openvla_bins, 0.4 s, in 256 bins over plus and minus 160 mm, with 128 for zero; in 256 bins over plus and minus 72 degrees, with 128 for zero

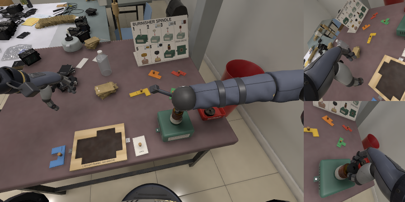R 120 28 621, -1 60 80, 41 -73 54, 29, tips 17 24 124, 24 69 125, 7 69 124, -10 43 56, -22 42 51. L -309 -10 497, 0 60 80, -32 76 -56, 64, tips 15 -7 125, 24 -86 126, 6 -86 125, -10 -40 66, -22 -39 60. Base. Head 2 53. Camera 715, 0 -60 -80

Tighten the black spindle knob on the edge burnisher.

128 129 128 128 171 186 39 128 128 128 128 128 128 128 128 128 128 128 128 128 128 128 128 128 128 128 128 128 171 128 128 128 128 128 128 128 128 128 128 128 128 128 128 128 128 128 128 128 128
